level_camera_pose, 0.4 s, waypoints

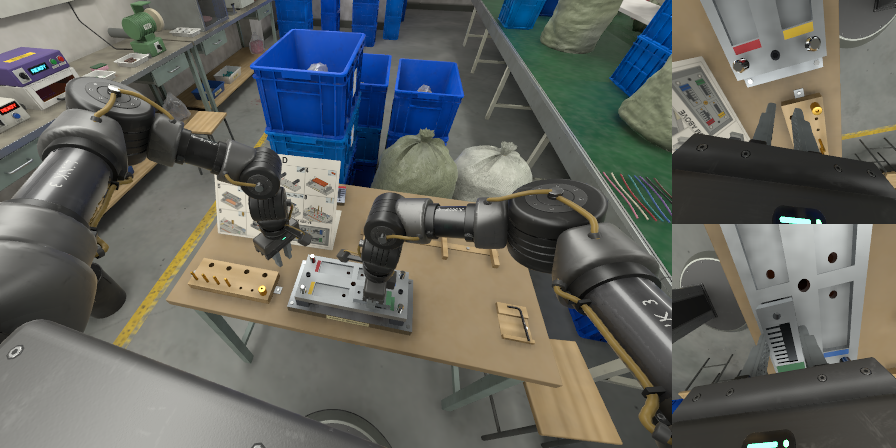R 94 654 319, 0 100 -1, 21 1 98, 40. L -144 619 413, 0 100 0, -64 0 -77, 24. Base. Camera 760, 0 76 66, 100 0 0
R524664330500600499521501598040 L464655353500600500436500423024 B500500500

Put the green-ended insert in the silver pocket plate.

R524666330500600499521501598001
